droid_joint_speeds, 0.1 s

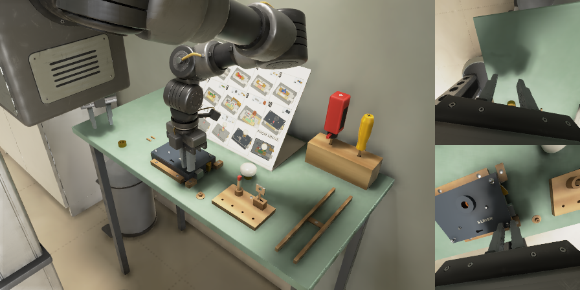R joints 68 6 -116 104 -67 -28 12, 342 -65 53, 0 0 -100, -8 -100 0, 14. L joints 66 48 -119 117 -52 -35 42, 316 313 46, 0 0 -100, 94 -34 0, 41. Torso joints 913. Base. Camera -173 -649 659, 60 56 -57, 68 -74 0

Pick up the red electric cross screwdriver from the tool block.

[0.26, 0.17, 0.18, 0.35, -0.21, 0.16, 0.42, 0.82, 0.00, -0.01, 0.00, 0.00, -0.01, 0.00, 0.01, 0.62, -0.001, 0.000, 0.000, 0.00]
